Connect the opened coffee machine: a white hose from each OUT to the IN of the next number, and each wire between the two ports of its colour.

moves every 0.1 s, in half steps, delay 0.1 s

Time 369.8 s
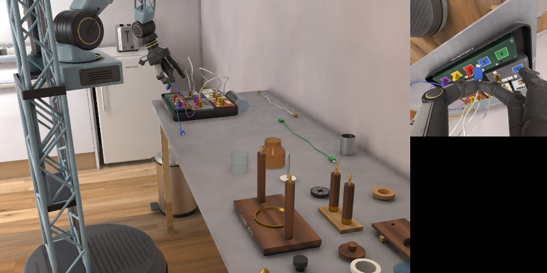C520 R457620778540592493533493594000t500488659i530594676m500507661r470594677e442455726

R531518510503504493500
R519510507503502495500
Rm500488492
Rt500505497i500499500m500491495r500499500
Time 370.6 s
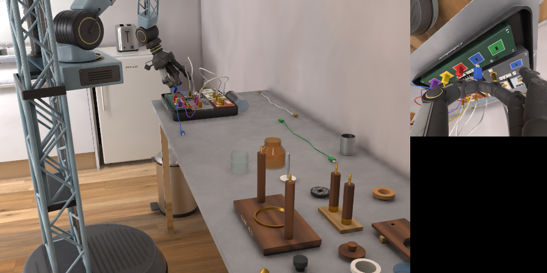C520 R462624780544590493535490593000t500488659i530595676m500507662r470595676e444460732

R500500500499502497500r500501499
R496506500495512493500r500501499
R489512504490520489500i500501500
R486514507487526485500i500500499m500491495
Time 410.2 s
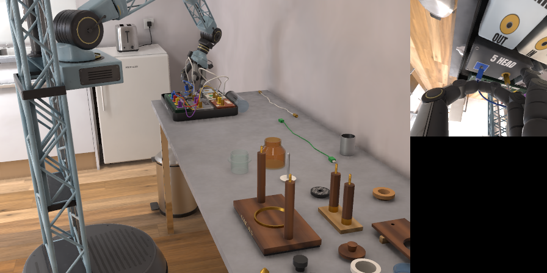C520 R473628807452584474554505416000t500488659i530597675m500506662r470597675e466499744

R497498501
R496498503
R496498503
R496500503
hold
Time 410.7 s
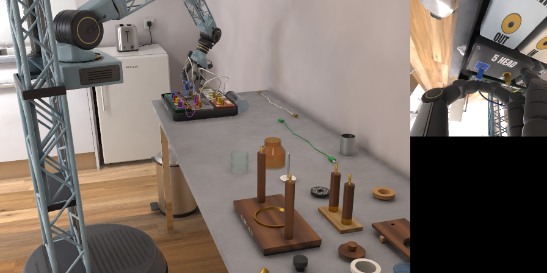C520 R473628808452584474554505416000t500488659i530597675m500506662r470598675e466499744

hold
R500500500
R500502500
hold
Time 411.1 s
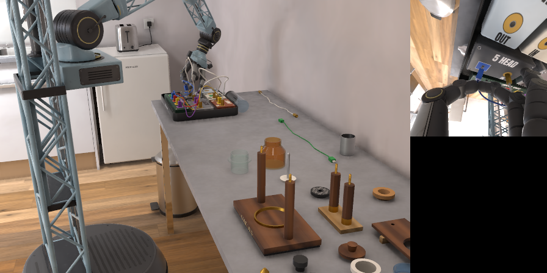C520 R473628808452584474554505416000t500488659i530597675m500506662r470598675e466499744

R500504500
R501504498
R501506498
R503504499497500496500
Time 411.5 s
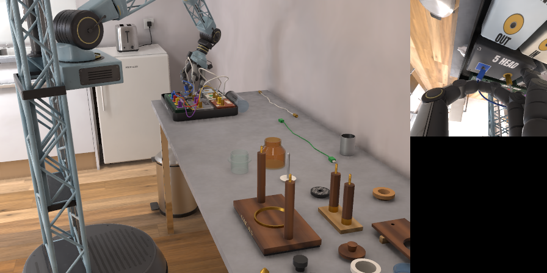C520 R473629808452584474554505416000t500488659i530597675m500506662r470598675e466500744

R504502497496500494500
R504500497495500491500m500491495r500499500
R504500495495500491500t500506496i500499500m500490494r500498501
R504502495495500491500t500507496i500498501m500489493r500498501
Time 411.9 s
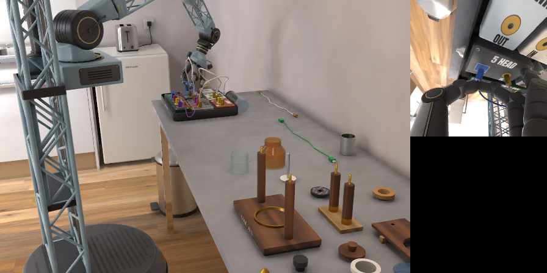C520 R473629808455585473554502416000t500488659i530597675m500506661r470598675e464499745

R504502495495500491500m500488492r500498501
R504502495495500491500t500508495m500487492
R503502495495500491500i500499500m500486491
R503504495496500494500
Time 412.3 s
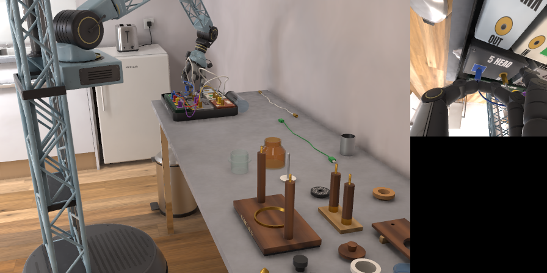C520 R474629807460587470554496416000t500488659i530595676m500506661r470596676e461497747

Rr500499500
hold
hold
R496496498502500496500
